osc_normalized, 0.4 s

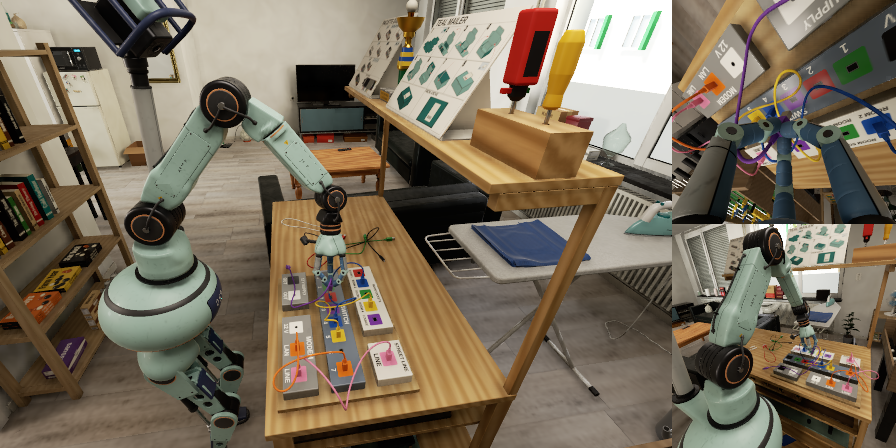R 453 -102 965, -4 -28 -96, 92 37 -15, 3, tips 0 -12 145, 3 2 142, -11 7 145. Base. Camera 351 -819 1580, 14 85 -50, 99 -16 0

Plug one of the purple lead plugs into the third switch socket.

[0.025, -0.057, -0.182, -0.059, 0.006, 0.153, 1.00, 0.000, -0.036, 0.019, 0.026, 0.014, 0.014, -0.037, 0.020, 0.031, 0.000, 0.000, 0.000]
